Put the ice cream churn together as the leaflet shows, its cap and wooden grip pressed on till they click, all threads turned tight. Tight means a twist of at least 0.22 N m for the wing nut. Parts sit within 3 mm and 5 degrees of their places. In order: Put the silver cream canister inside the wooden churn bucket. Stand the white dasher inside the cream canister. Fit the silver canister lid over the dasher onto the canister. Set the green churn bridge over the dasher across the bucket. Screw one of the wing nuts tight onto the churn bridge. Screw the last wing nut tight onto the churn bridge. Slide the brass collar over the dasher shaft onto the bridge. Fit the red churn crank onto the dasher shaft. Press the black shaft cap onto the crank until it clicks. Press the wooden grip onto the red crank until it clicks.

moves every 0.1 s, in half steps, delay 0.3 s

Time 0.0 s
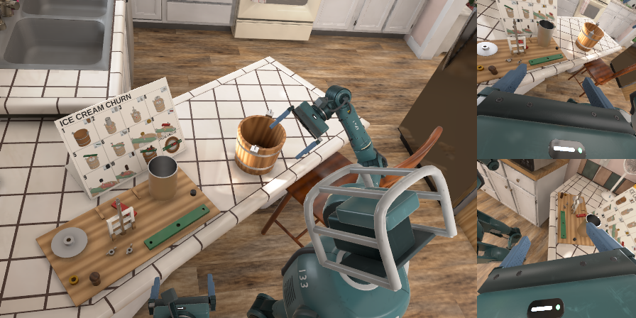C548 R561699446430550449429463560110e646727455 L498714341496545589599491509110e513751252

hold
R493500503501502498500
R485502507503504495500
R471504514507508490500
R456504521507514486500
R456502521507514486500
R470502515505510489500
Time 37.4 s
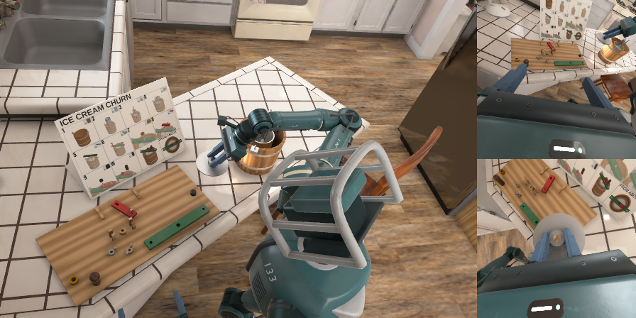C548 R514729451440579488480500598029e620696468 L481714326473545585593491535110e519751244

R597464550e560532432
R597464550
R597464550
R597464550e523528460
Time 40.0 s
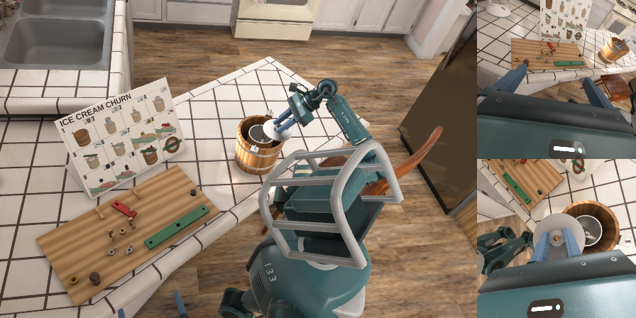C548 R563722490440579487481501598029e639713448 L481714326473545585593491535110e519751244

R494512525
R498518510
R500522503
R500522500
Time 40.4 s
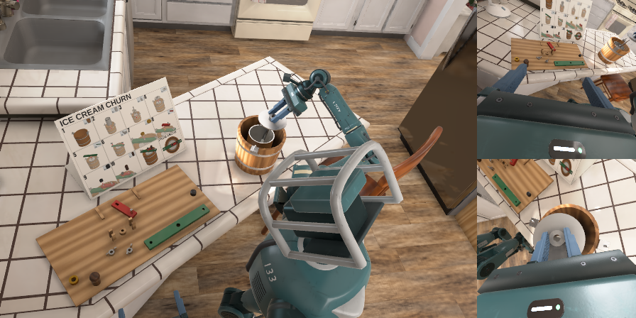C548 R560724502440579488481501598029e634712454 L481714326473545585593491535110e519751244

R494520501
R488516504
R481512506
R480510508
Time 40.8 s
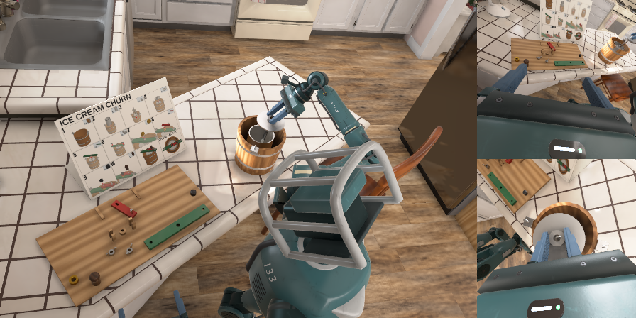C548 R560729503440579488481501598029e635713454 L481714326473545585593491535110e519751244

R484510506
R491512503
R494508501
hold
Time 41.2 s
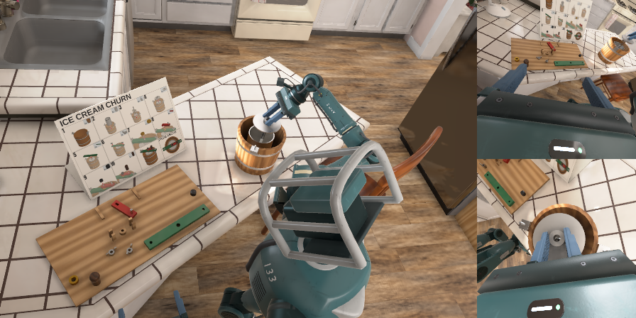C548 R556732504440579488481501598029e633713456 L481714326473545585593491535110e519751244

hold
hold
R502510501
R502520501e501512496
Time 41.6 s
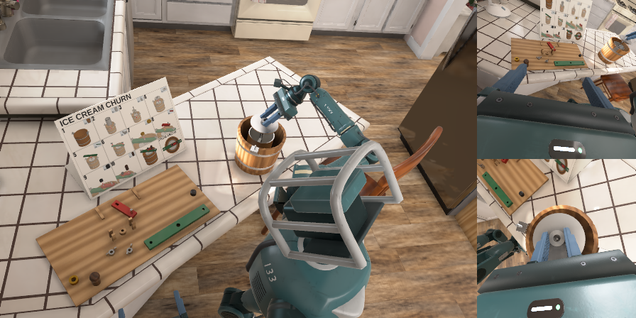C548 R555733504440579488481500598029e633713456 L481714326473545585593491535110e519751244

R500528500
R500532500
R500534500
R500532500
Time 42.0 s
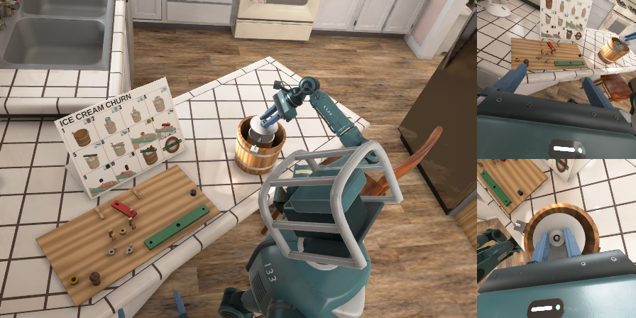C548 R555737504440579488481500598029e633715455 L481714326473545585593491535110e519751244

R500526500
R500520500
R500516500
R500512500
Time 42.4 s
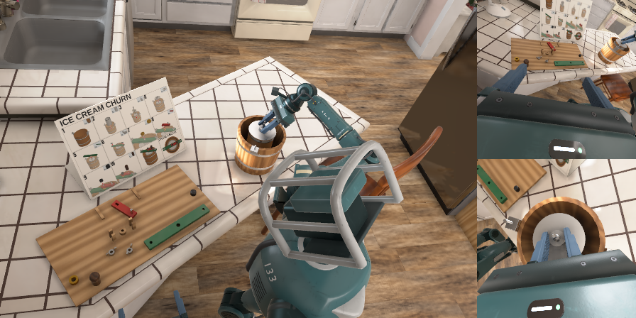C548 R555744504440579488481500598029e634716454 L481714326473545585593491535110e519751244

hold
R500502500
hold
hold
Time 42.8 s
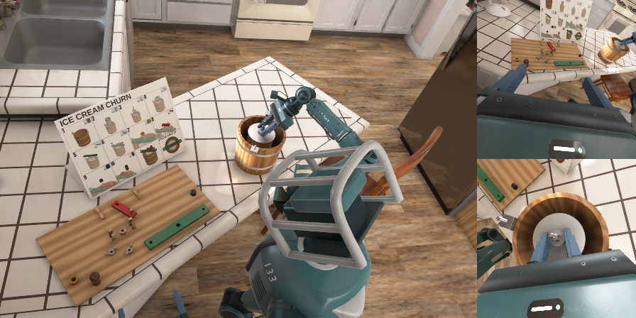C548 R555746504440579488481501598029e634717453 L481714326473545585593491535110e519751244

R500502500500500500522
hold
hold
hold
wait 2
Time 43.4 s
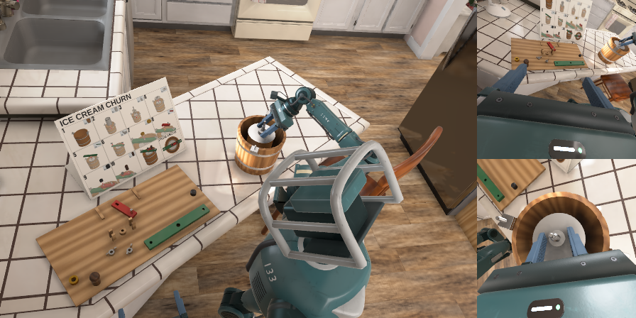C548 R555747504440579488481501598050e634717453 L481714326473545585593491535110e519751244

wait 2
R500484500e499500502
R501466498e497498505
R496444495e497488508
R489430488500498500507e494482513
R476438468501494498500e495482511
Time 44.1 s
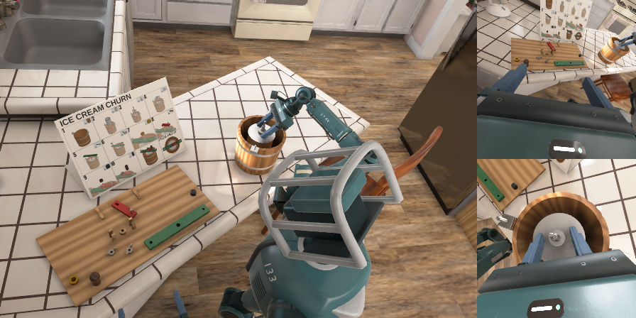C548 R555744504440579488481501598051e634717454 L481714326473545585593491535110e519751244

R463458452501490498500e492490511
R448486435501488498500e495496507
R438508421500486500500e493500507
R435522415498486499500e492502509
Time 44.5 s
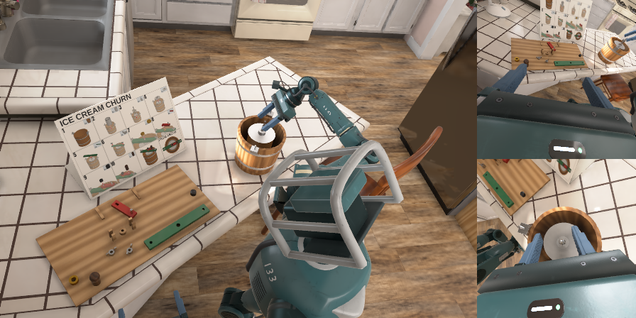C548 R551732500441580487478500598058e632713456 L481714326473545585593491535110e519751244

R435528415500486497500e488500514
R435532415501486498500e483496517
R435534415500484500500e480494522
R436534417500484500500e467490530
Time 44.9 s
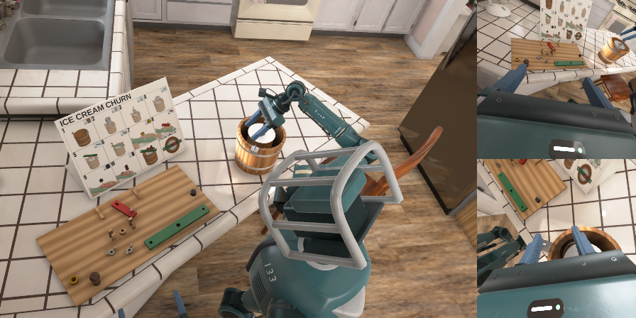C548 R538733483444580481469500595058e630713458 L481714326473545585593491535110e519751244

R436534417501486498500e463486535
R436534417501486498500e453482540
R436534417501486498500e439480545
R435532418500486500500
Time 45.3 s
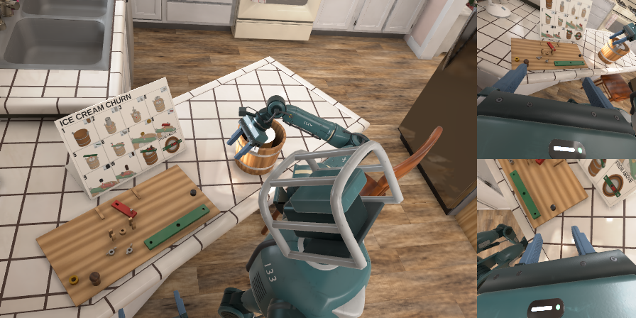C548 R524741465447581476458500591058e624711465 L481714326473545585593491535110e519751244

R435534418500486500500
R435534418501486498500
R435534415501486498500
R433534417500486500500
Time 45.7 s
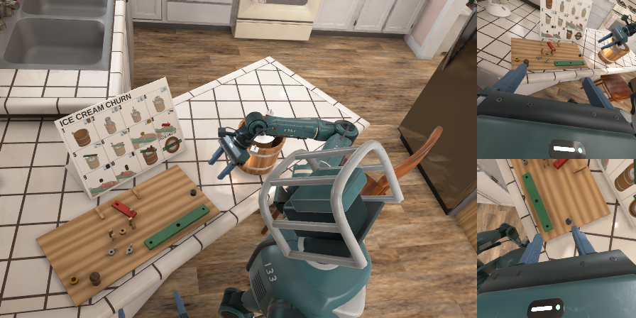C548 R510748447451582471449500586058e609706475 L481714326473545585593491535110e519750244

R436534421500486500500
R441532427503486500500
R449534437503488500500
R465538456
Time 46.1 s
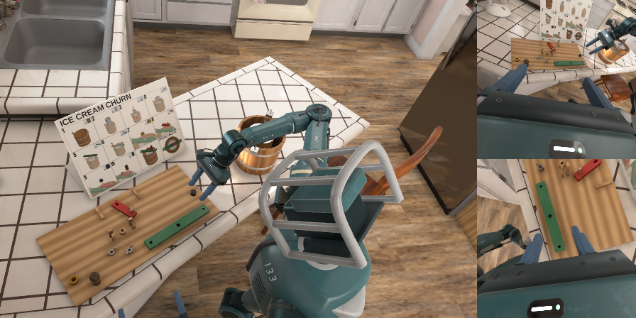C548 R496755428455583467440500580058e583700482 L481714326473545585593491535110e519750244

R480540476500496500500
R491538492e472504498
R496534499e484502499
R497524500
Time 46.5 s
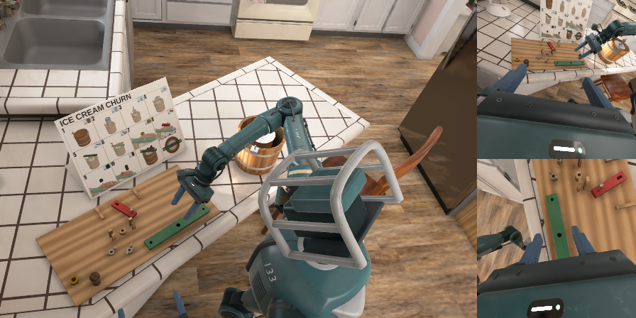C548 R487763416458584464434499575058e566700481 L480714326473545585593491535110e519750244

R499518502
hold
hold
R500500500
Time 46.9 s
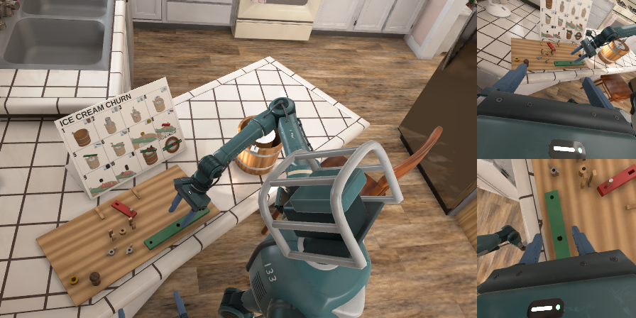C548 R486770415458584464433499575058e563701481 L481714326473545585593491535110e519751244

hold
R500502500
R500512500
R500522500499500502500
R498534499
R498540499
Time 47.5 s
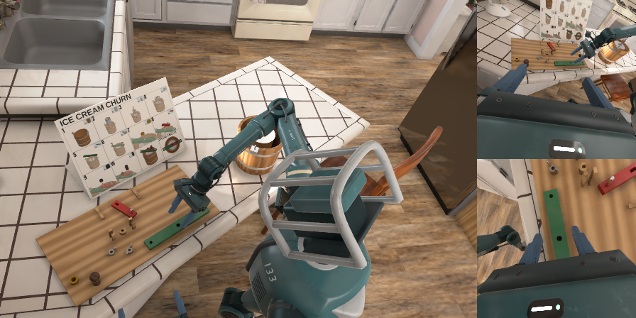C548 R486771416458584464434499575058e563701481 L481714326473545585593491535110e519751244

R500538500
R502530501
R500522500500502500500
R500516500
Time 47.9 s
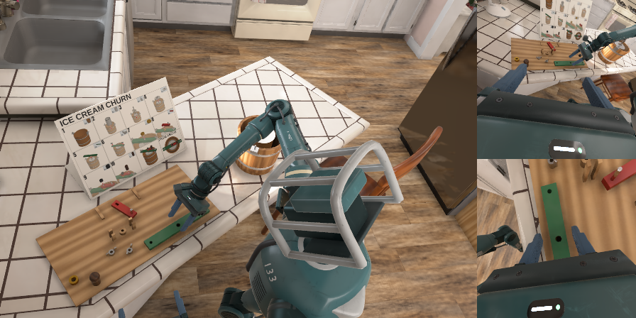C548 R485778415458583464434499575058e561704481 L481714326473545585593491535110e519751244

hold
R500502500
R500500500500500500460
R500500500500500500460
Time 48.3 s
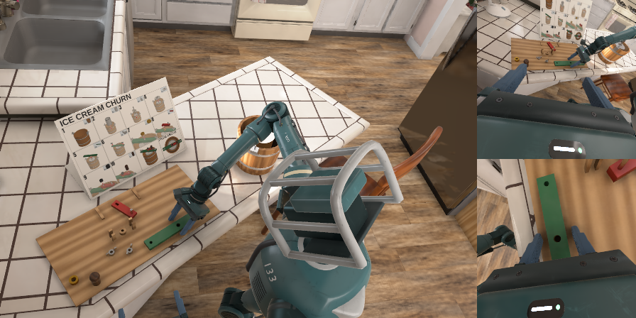C548 R486783416458583464434499575058e560705480 L481714326473545585593491535110e519751244

R500500500500500500460
R500500500500500500460
R500500500500500500464
hold
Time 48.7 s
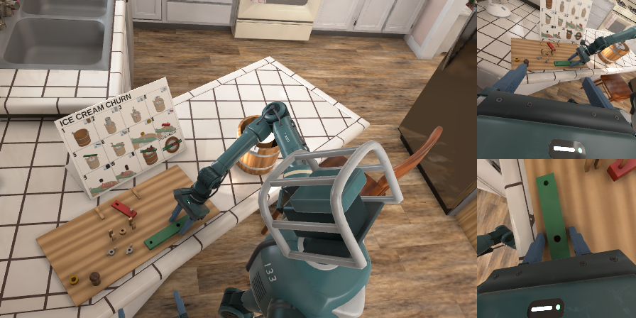C548 R486783416458583464434499575040e560705480 L481714326473545585593491535110e519751244

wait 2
R500486500
R500466503
R499440509500504500500
R499428519500508500500
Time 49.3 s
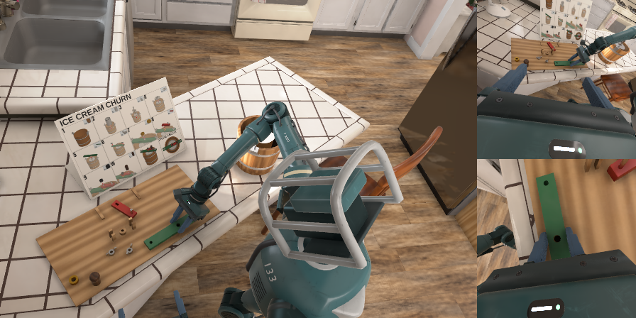C548 R486783416458583464434499575036e560705480 L481714326473545585593491535110e519751244

R497438539500518500500
R495456560499528502500
R497468574499534502500
R498472579500536500500
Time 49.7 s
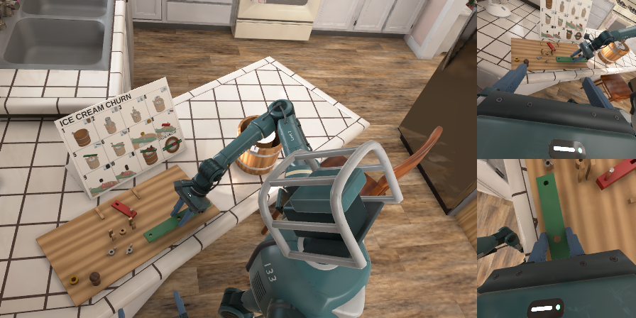C548 R486770419456583466438499578036e567702482 L481714326473545585593491535110e519751244

R501470579500538500500
R504472578500538500500
R506472575500538500500
R507472573500538500500
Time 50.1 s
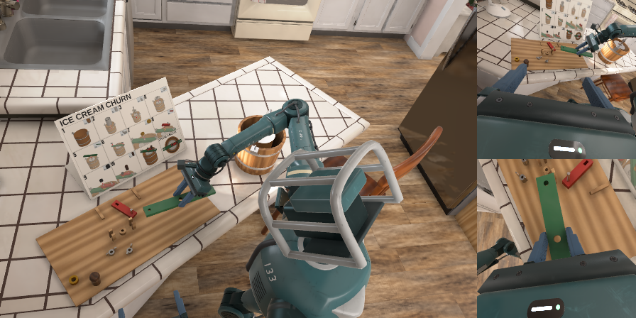C548 R485763435449583478460500591036e579701482 L481714326473545585593491535110e519751244

R510470570502538501500
R514470568502538501500
R518470566500538500500
R519472564500538500500
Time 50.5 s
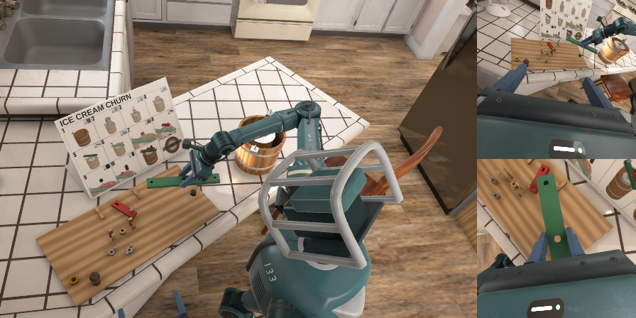C548 R487757451445583493487500599036e587701481 L481714326473545585593491535110e519751244

R521472561500538500500e525506493
R523472558500538500500e522508493
R526472557500538500500e522508493
R529470557500538500500e519504494
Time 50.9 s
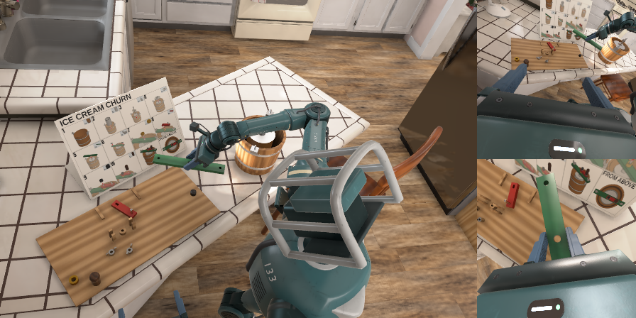C548 R490751465445583509516500599036e594702480 L481714326473545585593491535110e519751244

R531472553500538500500e517506493
R533472550502538501500
R536472547503538500500
R538472543501538498500
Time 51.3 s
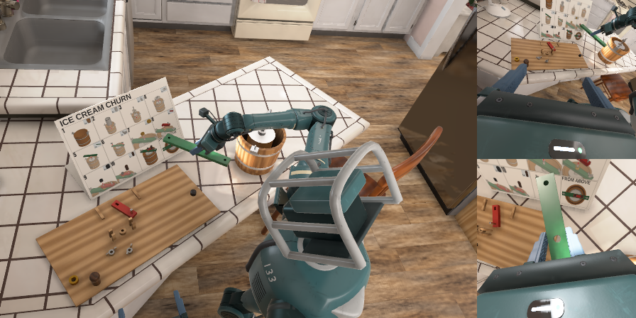C548 R496745478449583524544500590036e598703479 L481714326473545585593491535110e519751244

R541470543500538500500
R545470541500538500500
R547470538500538500500
R546472535500538500500
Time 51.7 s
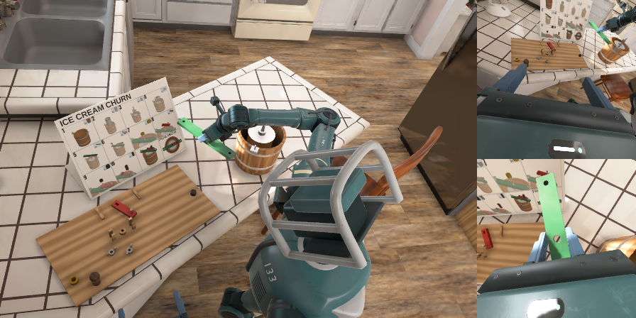C548 R504740488459583538567500574036e601704478 L480714326473545585593491535110e519751244

R549472531500538500500
R553472529500538500500e511510495
R557472527500538500500
R556472524500538500500
